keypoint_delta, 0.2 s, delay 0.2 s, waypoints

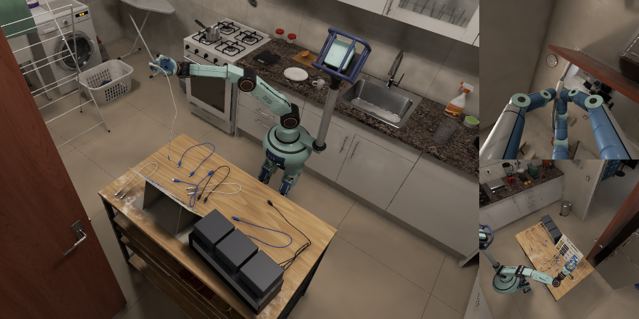R -346 878 1429, -42 -50 -76, -20 87 -46, 4, tips 0 -13 147, 8 5 145, -3 7 143. Base. Camera 1574, 4 72 69, 100 -6 0

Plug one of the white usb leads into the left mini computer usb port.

R500499500499506497501498502t500519490i482489487m514487489 B500500500
